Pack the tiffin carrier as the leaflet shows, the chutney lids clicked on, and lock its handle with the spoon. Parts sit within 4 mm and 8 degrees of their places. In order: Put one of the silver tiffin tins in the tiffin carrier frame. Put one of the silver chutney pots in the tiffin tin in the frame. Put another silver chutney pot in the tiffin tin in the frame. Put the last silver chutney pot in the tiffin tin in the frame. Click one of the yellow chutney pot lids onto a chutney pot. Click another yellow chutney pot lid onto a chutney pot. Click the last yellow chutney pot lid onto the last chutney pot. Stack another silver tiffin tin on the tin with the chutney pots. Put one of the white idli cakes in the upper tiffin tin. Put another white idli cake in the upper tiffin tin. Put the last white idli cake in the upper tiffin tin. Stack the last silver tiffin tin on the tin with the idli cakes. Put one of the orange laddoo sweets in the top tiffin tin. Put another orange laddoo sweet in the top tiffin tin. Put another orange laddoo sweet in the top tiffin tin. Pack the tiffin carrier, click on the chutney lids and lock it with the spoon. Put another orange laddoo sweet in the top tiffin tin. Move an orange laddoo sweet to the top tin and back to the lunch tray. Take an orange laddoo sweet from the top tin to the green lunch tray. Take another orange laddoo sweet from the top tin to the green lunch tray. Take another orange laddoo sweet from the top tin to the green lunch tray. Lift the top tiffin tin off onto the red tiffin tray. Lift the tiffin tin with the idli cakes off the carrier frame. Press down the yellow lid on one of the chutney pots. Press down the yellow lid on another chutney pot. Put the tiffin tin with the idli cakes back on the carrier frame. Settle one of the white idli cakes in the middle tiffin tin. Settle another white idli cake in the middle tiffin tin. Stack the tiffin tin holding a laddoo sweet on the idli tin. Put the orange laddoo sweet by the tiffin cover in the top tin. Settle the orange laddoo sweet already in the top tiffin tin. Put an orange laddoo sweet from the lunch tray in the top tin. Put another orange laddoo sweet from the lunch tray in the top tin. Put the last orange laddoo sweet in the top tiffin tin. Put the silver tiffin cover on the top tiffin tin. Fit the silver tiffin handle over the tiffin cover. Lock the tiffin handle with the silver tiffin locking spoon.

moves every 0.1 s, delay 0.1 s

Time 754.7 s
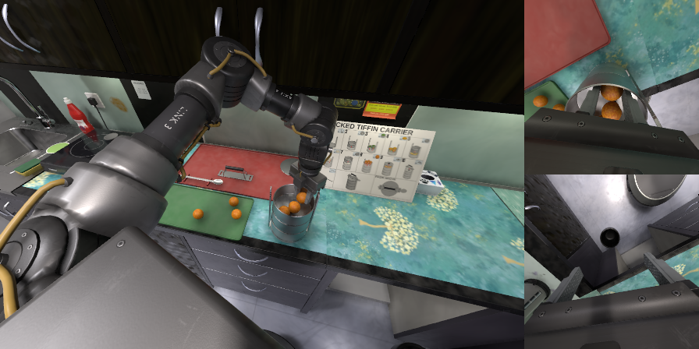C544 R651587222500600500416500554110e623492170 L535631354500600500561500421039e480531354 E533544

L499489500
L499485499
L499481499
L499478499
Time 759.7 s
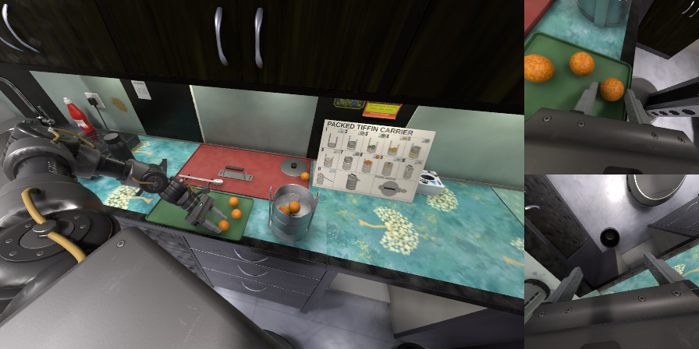C544 R651587222500600500416500554110e623492170 L463660344571567478481488403049e379564333 E533544

L501500500502501510500
L501499499503501514500
L501499500504501518500
L500500499505501520500
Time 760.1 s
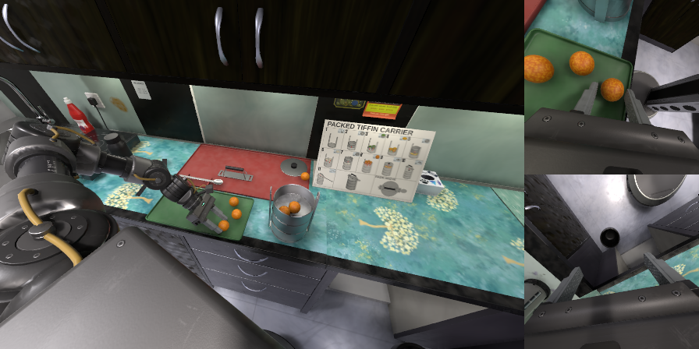C544 R651587222500600500416500554110e623492170 L463660344564574479482488402049e380563334 E533544

L501500500506502521500
L500500500506503521500
L501499500507503520500
L501500500507503520500e535495527
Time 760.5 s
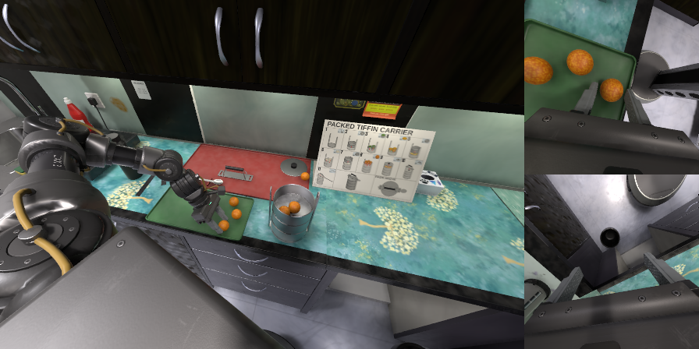C544 R651587222500600500416500554110e623492170 L463660344541590484482491402049e386562340 E533544

L501500499507503520500
L501500500507503520500
L500500500508503520500
L500500500507503518500
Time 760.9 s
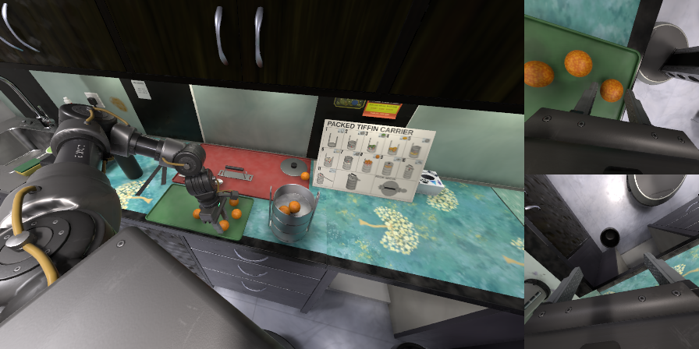C544 R651586222500600500416500554110e623492170 L464659344516598492481495402049e399560350 E533544

L500500501507503516500
L500500500505503512500
L501500499503502508500
L500500499
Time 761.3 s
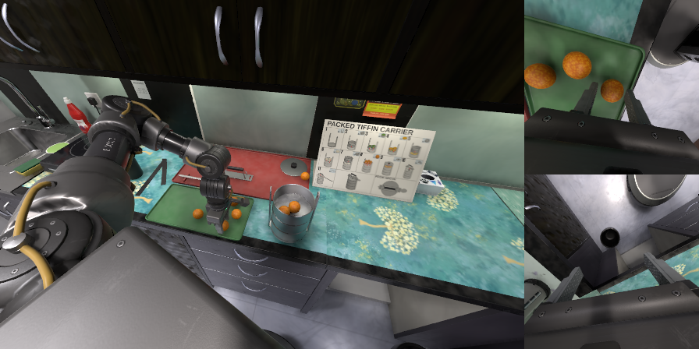C544 R651587222500600500416500554110e623492170 L464659344495600501477500403049e416559358 E533544

hold
hold
hold
hold
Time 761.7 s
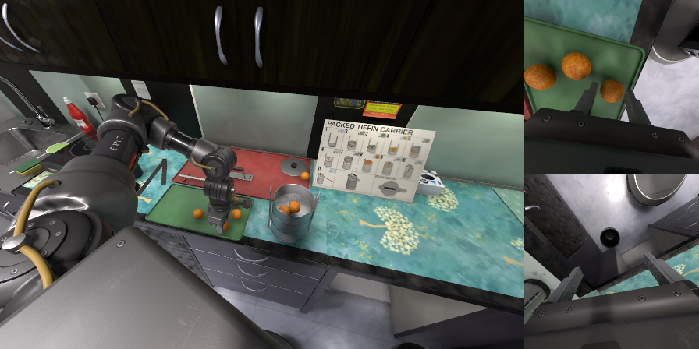C544 R651586222500600500416500554110e623492170 L464659344492600502477500403049e420559359 E533544

L500500500500500500485
hold
hold
hold
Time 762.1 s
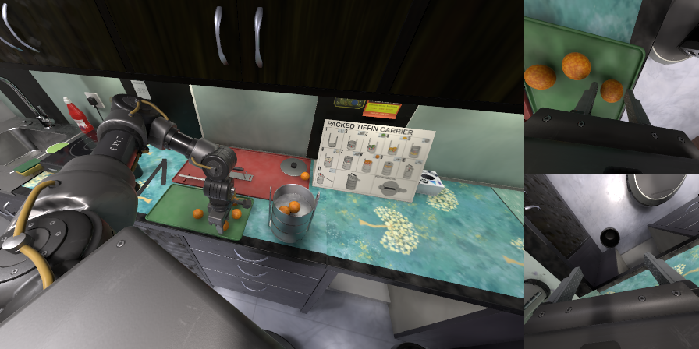C544 R651587222500600500416500554110e623492170 L464659344492600502477500403041e420559359 E533544

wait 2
L500499500500500500494
L500497500
L500495500
L500495500500500498500
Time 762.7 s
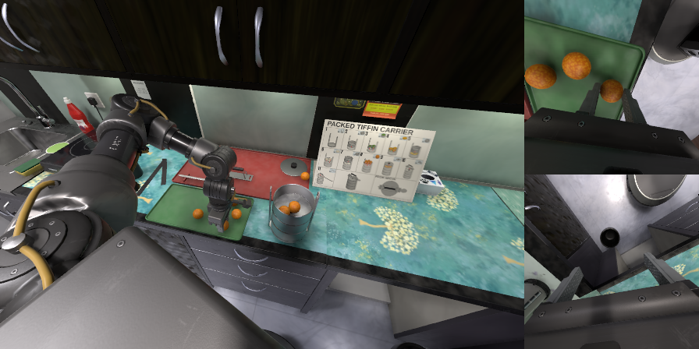C544 R651586222500600500416500554110e623492170 L464659344492600502477500403039e419559359 E533544

L500495500499501495500
L500497499496502490500
L500499499494503486500
L499500500493504483500
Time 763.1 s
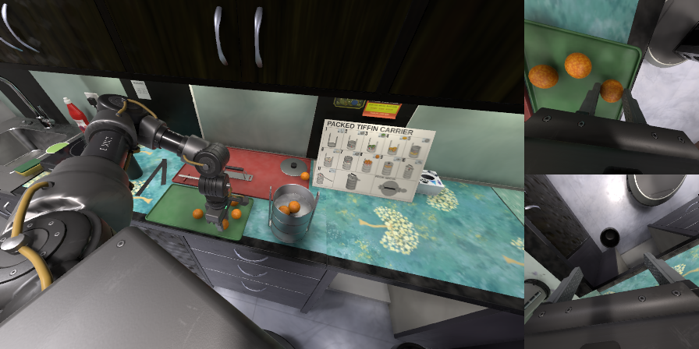C544 R651587222500600500416500554110e623492170 L464657344500600499475499403039e413558357 E533544

L499500500493504481500
L499500500492504480500
L500500500492504480500
L500499501492504480500
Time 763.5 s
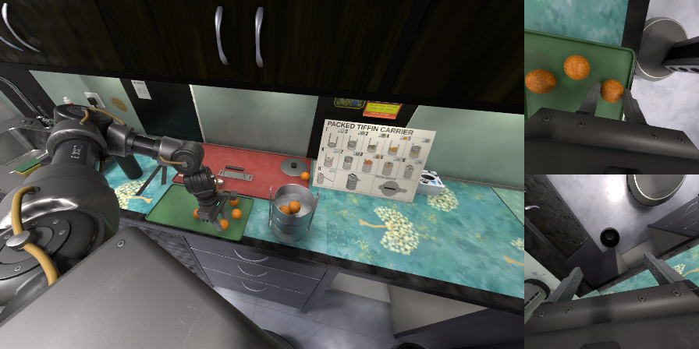C544 R651586222500600500416500554110e623492170 L464657344524596488469496405039e396560347 E533544

L500499501492504481500
L499500500492504481500
L500500500492505481500
L500500500492505482500
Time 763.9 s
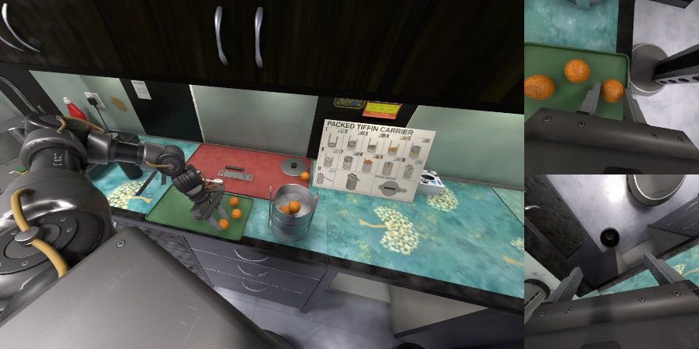C544 R651586222500600500416500554110e623492170 L464657344546586477463495407039e385562339 E533544

L500500500491505483500e500503500
L499500500492504485500
L500500501494503488500
L500503500497502493500
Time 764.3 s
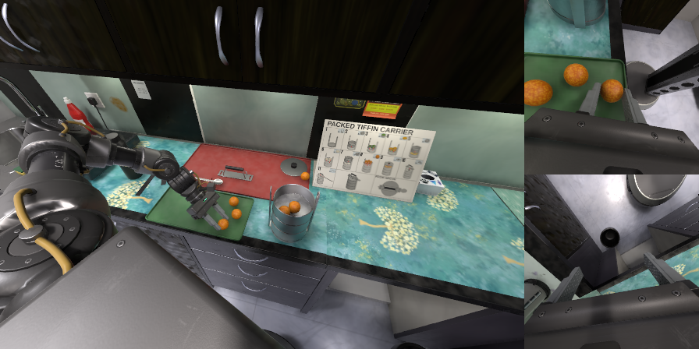C544 R651586222500600500416500554110e623492170 L463657344561571465455494411039e384563338 E533544

L500505499
L500505500500500499500
L500504499
L500502500
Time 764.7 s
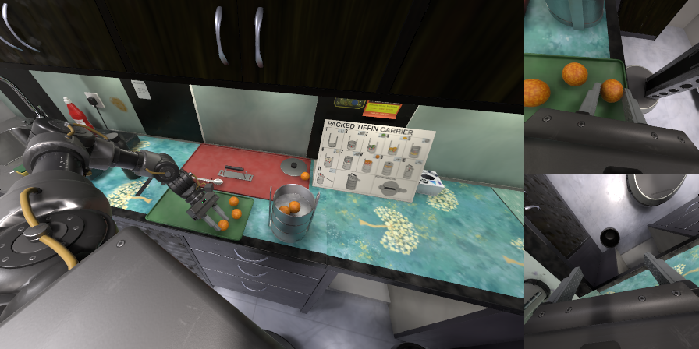C544 R651586222500600500416500554110e623492170 L463659344564567463454495411039e385564339 E533544

L500501500
hold
hold
L500500500500500500510
L500500500500500500503
